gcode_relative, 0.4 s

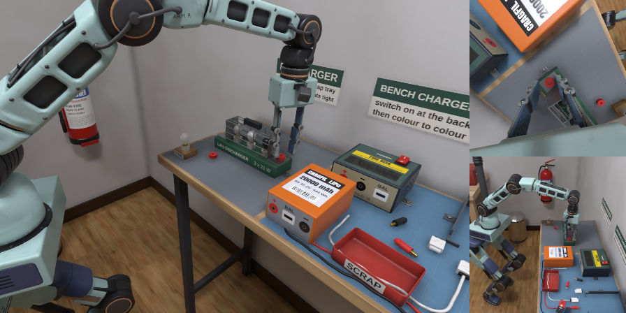R 649 11 80, -1 0 -100, -100 1 1, 39. Base. Camera 271 -541 417, 34 80 -49, 92 -38 3

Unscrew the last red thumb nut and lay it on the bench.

G91 G1 X-1.9 Y-1.0 Z-9.9 A0.0 B0.0 C0.3 S38.8
